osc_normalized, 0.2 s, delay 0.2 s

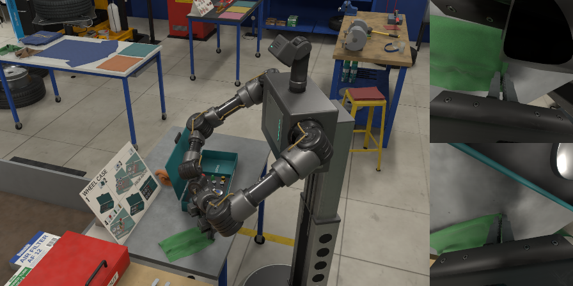R 424 -16 855, -5 17 -98, -95 -31 0, 5. L 402 55 855, 5 -16 -98, -95 -30 0, 7. Base. Camera 557 1326 2168, -12 -83 -54, -99 15 -2

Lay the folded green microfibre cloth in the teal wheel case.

[0.006, 0.004, 0.041, 0.000, 0.000, 0.000, 0.88, 0.003, 0.002, 0.047, 0.000, 0.000, 0.000, 0.86, 0.000, 0.000, 0.000]
